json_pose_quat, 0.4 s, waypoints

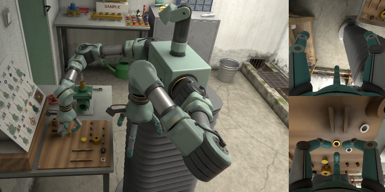R 498 -136 27, 0 0 -100, -67 -74 0, 30, tips 0 -23 133, 20 12 133, -20 11 132. L 278 299 366, 0 0 -100, 50 -87 0, 142, tips 0 82 147, 71 -41 147, -71 -41 147. Base. Camera 487 890 967, -29 -77 -57, -95 29 9
{"right": {"position": [0.498, -0.136, 0.027], "rotation": [0.002, 0.932, -0.362, 0.000], "gripper": 0.030, "thumb": [0.000, -0.023, 0.133], "index": [0.020, 0.012, 0.133], "middle": [-0.020, 0.011, 0.132]}, "left": {"position": [0.278, 0.299, 0.366], "rotation": [0.000, 0.967, 0.256, 0.000], "gripper": 0.142, "thumb": [0.000, 0.082, 0.147], "index": [0.071, -0.041, 0.147], "middle": [-0.071, -0.041, 0.147]}, "base": [0.000, 0.000, 0.000]}

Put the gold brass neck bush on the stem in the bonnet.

{"right": {"position": [0.498, -0.136, 0.003], "rotation": [0.001, 0.933, -0.361, 0.001]}}
